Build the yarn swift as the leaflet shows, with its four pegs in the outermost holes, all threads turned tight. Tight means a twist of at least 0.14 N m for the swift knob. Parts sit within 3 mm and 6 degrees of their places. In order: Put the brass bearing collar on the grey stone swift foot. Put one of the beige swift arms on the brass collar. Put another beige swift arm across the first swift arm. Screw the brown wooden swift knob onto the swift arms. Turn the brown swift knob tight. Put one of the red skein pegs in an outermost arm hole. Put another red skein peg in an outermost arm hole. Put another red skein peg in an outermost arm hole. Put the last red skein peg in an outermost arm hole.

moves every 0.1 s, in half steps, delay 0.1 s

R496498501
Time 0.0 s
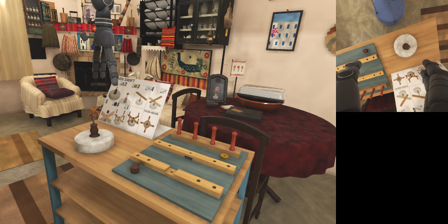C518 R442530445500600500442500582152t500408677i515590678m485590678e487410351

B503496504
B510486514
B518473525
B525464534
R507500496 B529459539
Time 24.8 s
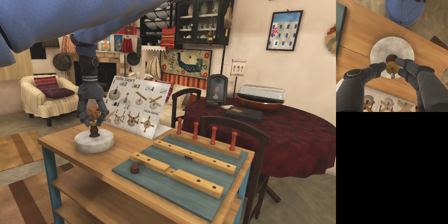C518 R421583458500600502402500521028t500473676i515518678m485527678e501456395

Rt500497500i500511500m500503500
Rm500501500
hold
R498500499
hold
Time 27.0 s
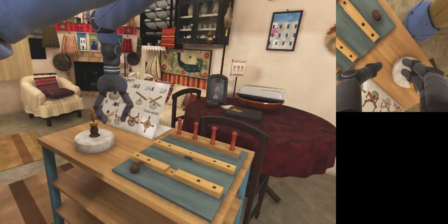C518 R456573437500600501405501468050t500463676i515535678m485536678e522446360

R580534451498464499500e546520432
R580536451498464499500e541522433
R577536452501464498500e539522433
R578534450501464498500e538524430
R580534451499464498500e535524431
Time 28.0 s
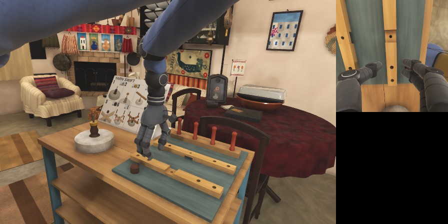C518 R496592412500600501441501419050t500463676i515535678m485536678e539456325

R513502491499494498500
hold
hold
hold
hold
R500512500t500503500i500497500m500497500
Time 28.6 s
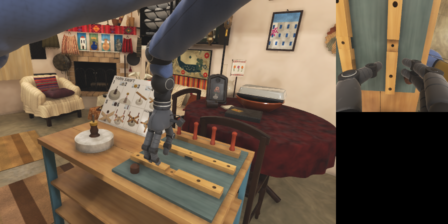C518 R499593411501600500445501417050t500463676i515535678m485536678e539456324

R501526498i500498500
R501534498500502500500i500498500
R498534499t500503500i500497500m500497500
R498528499t500499500i500500501m500499500
R496522499t500499500i500500501
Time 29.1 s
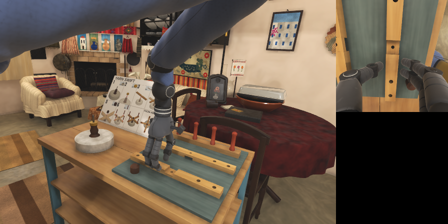C518 R500601411501600500444500417043t500467676i515532678m485532678e541462326

R496510499t500499500i500501500
hold
hold
hold
Rt500503500i500495500m500496500
Rt500504500m500495500
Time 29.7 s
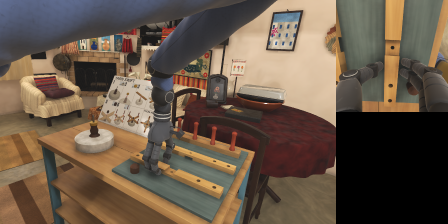C518 R500603410501600500444501417044t500466676i515533678m485532678e542463326

Rt500504500i500495500m500495500
Rt500504500i500495500m500495500
Rt500504500i500495500m500495500
Rt500499500i500495500m500499500
Rt500504499i500496499m500496499
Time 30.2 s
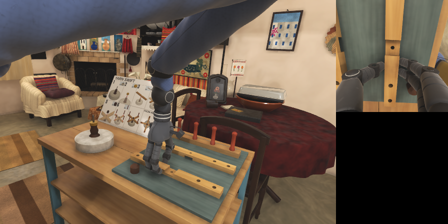C518 R500603410501600500444501417034t500469677i515525679m485526678e542463326

Rt500515495i500489496m500488496
Rt500526490i500482493m500481493
Rt500528488i500480492m500479492
Ri500479492
Rt500527489
Rm500479492
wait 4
R498496501
hold
hold
R498496499
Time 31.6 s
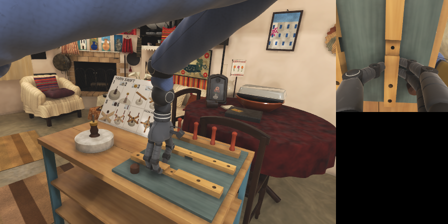C518 R500603411501600500444501417030t500472675i515524678m485525678e542463326

hold
R498494499
R498482501
R493468502e495482494
R477460514500504500500e489474509
R455456530500510500500
R436456545498516499500
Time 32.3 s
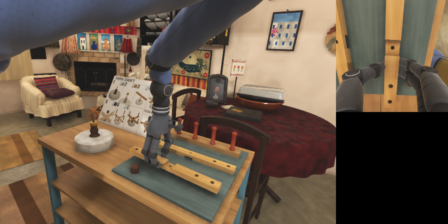C518 R493595415500600501440501420030t500472675i515524678m485525677e539458329

R425456555498518499500
R420458557498518499500e467476574
R419458555500518500500e461474574
R418456557500520500500
R420458555500520500500
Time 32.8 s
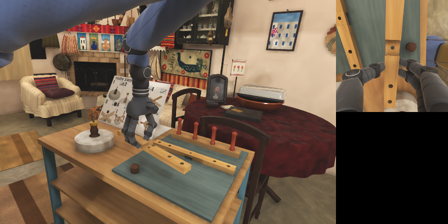C518 R473584431501600500426501432030t500472675i515524678m485525677e530451349

R420460555498518499500
R420460557498518499500e453480571
R418458557500518500500e451478566
R418458557500520500500e452482563
R419458555500520500500e449488564
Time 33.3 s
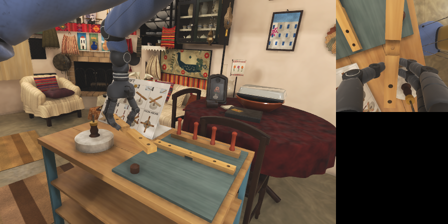C518 R453574445501600499416500445030t500472675i515524678m485525677e516446368

R420460557500518500500e445488563
R419464559500518500500e443492564
R415470560500520500500e440498567
R415478560500520500500e438502567
R417484559500520500500e436506566
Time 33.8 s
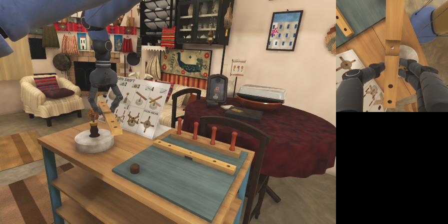C518 R432566461501600498408500462030t500472675i515524678m485525677e500443386

R425488555500518500500e440508561
R434492547500516500500
R458506529500510500500
R479516513
R493512502
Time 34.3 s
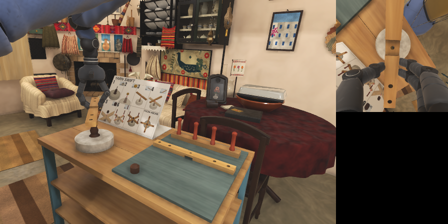C518 R418567472501600498404500473030t500472675i515524678m485525677e489446398

R496504499500500500500
hold
R498496499
hold
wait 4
R496504499
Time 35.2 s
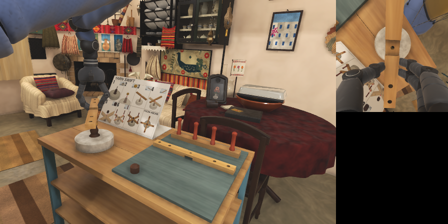C518 R418568472501600498404500473030t500472675i515524678m485525677e489446399

R495510496
R495514496
R496514499
R498512501
R498510501
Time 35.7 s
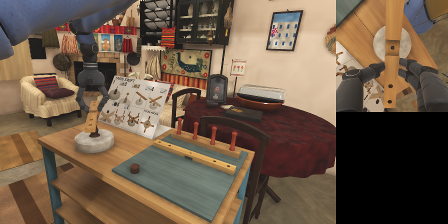C518 R418572471501600498404500473030t500472675i515524678m485525677e489449400

R498508499
R498506499
R496502499
hold
R498500499
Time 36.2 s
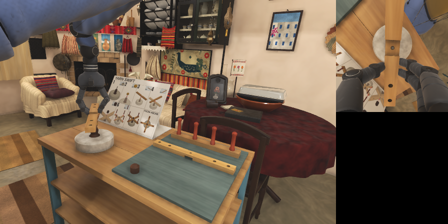C518 R417574471501600498404500473030t500472675i515524678m485525677e489450401

hold
hold
hold
R496506499
R496516499
R498520499
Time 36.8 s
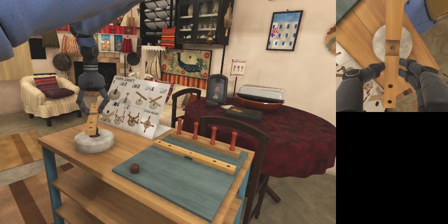C518 R417576471501600498404500473030t500472675i515524678m485525677e490452401

R498516501
R498508499
hold
R498498499
Rt500526490i500478491m500479493
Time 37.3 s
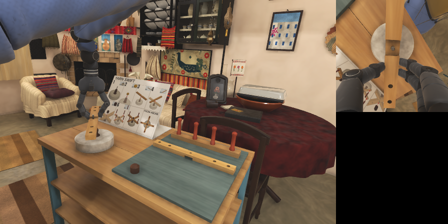C518 R418578471501600498404500473030t500472676i515524678m485525677e490453402

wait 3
R498498499
hold
hold
R496498499
hold
Rt500513496i500489496m500489497
Rt500501500i500500501m500499500
R498496499t500499500i500501500m500501500
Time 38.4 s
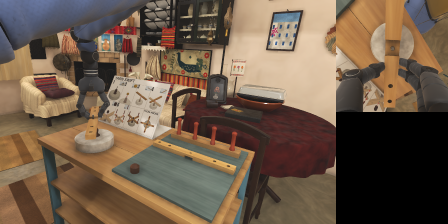C518 R417579471501600498404500473031t500471676i515525678m485525678e490453402

Rt500498500i500503500m500503500
Rt500497499i500503499m500503499
R498500499499500502500t500495500i500507500m500506500
Rt500495500i500506500
R498498499t500498501
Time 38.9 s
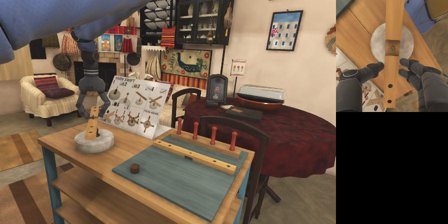C518 R418579471500600498404499473043t500466676i515532678m485531678e491454402

R496490499t500498501i500504500m500504500
R496476499e494480494
R505456497t500498500e498470485
R516438495501498498500t500499500
R542444486500492500500
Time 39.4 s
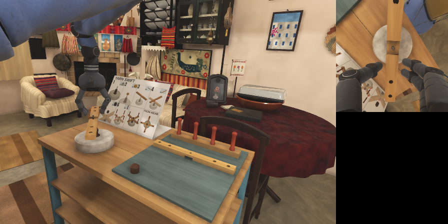C518 R419570471500600498404500472050t500463677i515535678m485535678e491447398

R574470477500484500500
R599494471500480500500e555488442
R603504471500478500500e558494438
R601512470500480500500e555500442
R597518471500480500500
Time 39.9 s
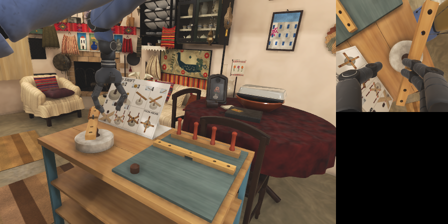C518 R444568463500600498410499456050t500463677i515536678m485535678e505444382

R598524473501480498500
R598530473501480498500
R596532473501480498500e544514451
R596532473501482498500e542514452
R596530473501482498500e542518452
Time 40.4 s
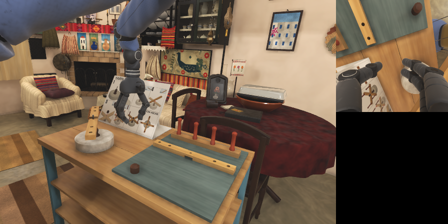C518 R471576456500600499420500440050t500463677i515536678m485535678e518447367

R596530473500480500500e540518451
R594532474501480498500e537518453
R594532474502482499500e532518457
R598532473502482499500
R596530473501480498500
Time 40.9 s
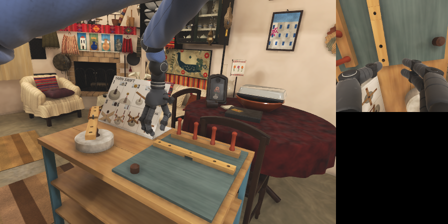C518 R499586448500600500433500426050t500463677i515536678m485535678e528451354

R590530473501480498500
R582526477502484499500
R564520482502488499500e529538467
R546512487501490498500e526540477
R525506493
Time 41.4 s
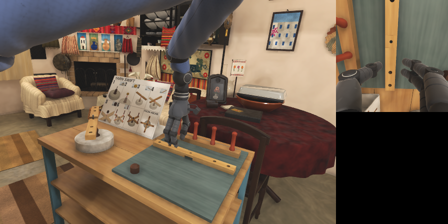C518 R520593442500600501445501417050t500463677i515536678m485535678e535459344

R507500498
hold
hold
hold
hold
R498510501t500503500i500497500m500497500
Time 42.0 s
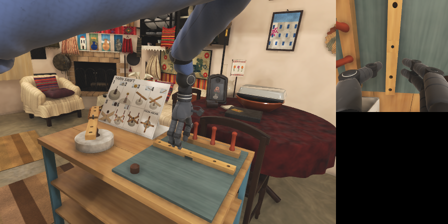C518 R520593442501600501444501417050t500463677i515536678m485535678e535459343

R496524501498500499500t500505499i500496499
R496534501t500502500i500497500m500498500
R496532501t500506499i500496499m500496499
R496528499t500499500i500500501m500500501
R497520497i500501500
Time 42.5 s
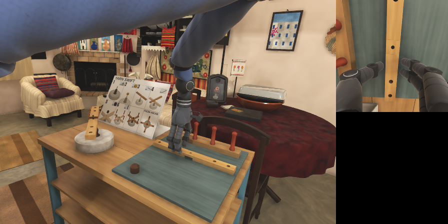C518 R520601442501600500444500417040t500469676i515531678m485531678e536465346

R498510499m500501501
R498502499
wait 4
R498496501
hold
hold
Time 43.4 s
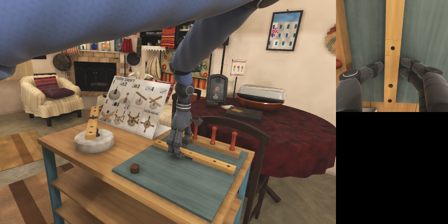C518 R520603442501600500445500417044t500466676i515533678m485533679e536466347

hold
Rt500504500i500496500m500494499
hold
Rt500504500i500496500m500494499
Rt500504500i500496500m500495500
Rt500504500i500496500
Rt500499500i500496500m500501500
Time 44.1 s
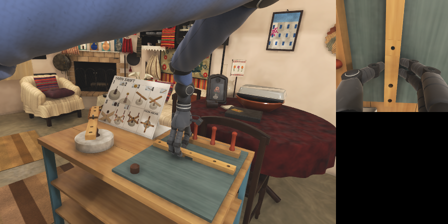C518 R520603442501600500445500417034t500471676i515528678m485527678e536466347

Ri500500501
Rt500510497i500494498m500491497
Rt500521493i500485495m500483495
Rt500528489i500479492m500477492
hold
Ri500480493
hold
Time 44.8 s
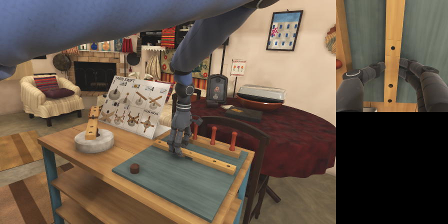C518 R520603442501600500445500417030t500473676i515525677m485525677e536466347

hold
R496482501
R494464500
R483446501500498500500
R468436503500494500500e485462500
R441434507501486498500
